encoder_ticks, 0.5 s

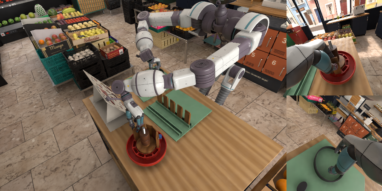R joints 101 67 -98 125 102 -104 -135, 407 -336 913, -1 0 -100, -97 -26 1, 43, tips 21 14 154, 21 101 155, 8 54 93. L joints 110 9 -101 53 59 -114 155, 908 146 1010, 26 26 -93, 35 -92 -16, 0, tips 22 -45 153, 24 -73 155, 9 -56 79. Torso joints 485. Base. Camera 1136 698 1806, -36 -64 -68, -82 56 -10
3194,2810,929,3470,3203,862,517,43,21,14,154,21,101,155,8,54,93,3303,2152,901,2656,2714,747,3814,0,22,-45,153,24,-73,155,9,-56,79,485,0,0,2048

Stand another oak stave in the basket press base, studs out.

3194,2809,929,3469,3203,861,517,43,21,14,154,22,101,155,8,54,93,3296,2151,898,2650,2710,749,3809,1,24,-58,149,26,-58,150,9,-56,79,484,0,0,2048
